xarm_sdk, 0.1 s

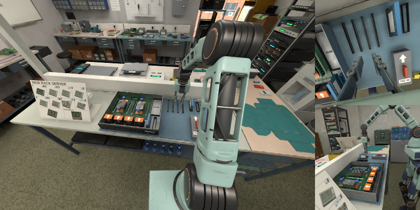R 551 -34 136, 0 0 -100, -14 -99 0, 30. Base. Head -1 47. Camera -1 133 698, 68 -1 -73, -2 -100 0
arm.set_servo_cartesian([550.5, -33.9, 136.0, -179.9, 0.1, -8.3])
arm.set_gripper_position(187)
base.move(0.0, 0.0, 0.0)
head.move(-1.0, 47.0)

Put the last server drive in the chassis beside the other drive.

arm.set_servo_cartesian([574.6, -82.4, 135.0, -179.9, 0.1, -7.8])
